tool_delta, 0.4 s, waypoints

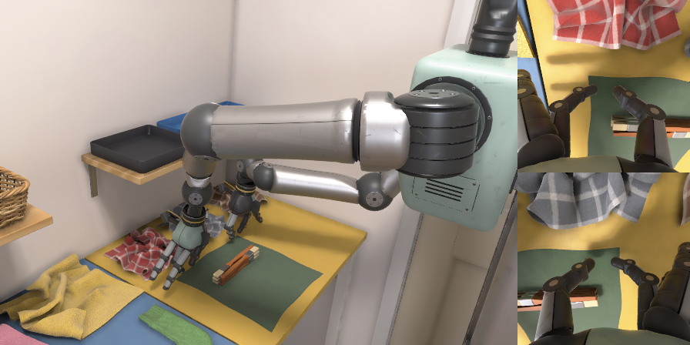R -11 714 1151, -11 99 7, 54 0 84, 23, tips 0 -23 145, 23 101 130, 0 18 146, -23 99 132. L -136 712 963, -11 99 8, 54 -1 84, 22, tips 0 23 144, 23 -101 131, 0 -17 145, -23 -100 131. Base. Camera 1549, 3 41 91, 100 -8 0

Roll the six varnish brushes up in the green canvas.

R500500517500500500503t500500500i500502499m500503501r500503497 L500502518500500500503t500499501i500498498m500496501r500498498 B500500500
